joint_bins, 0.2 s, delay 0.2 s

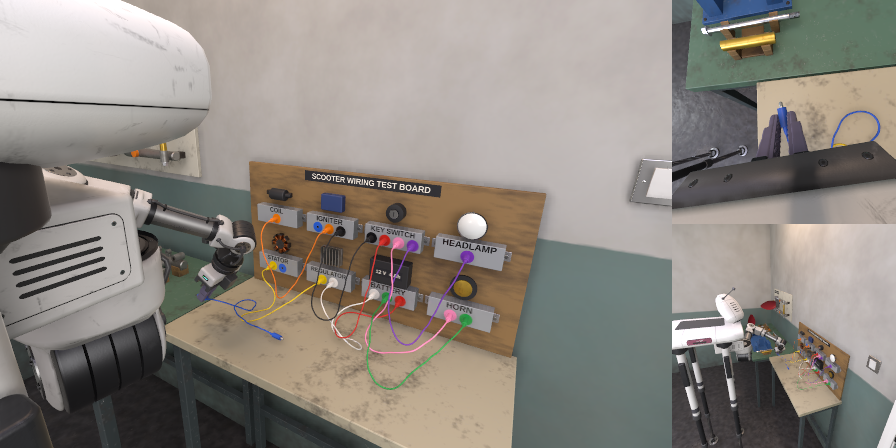R joints -76 108 110 112 -73 -88 -133, 640 323 102, -7 57 -82, 99 12 0, 11. Torso joints 628. Base. Camera 84 -361 563, 84 44 -30, 47 -88 3

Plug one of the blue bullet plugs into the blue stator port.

118 127 119 137 140 146 167 1 128 128 128 128
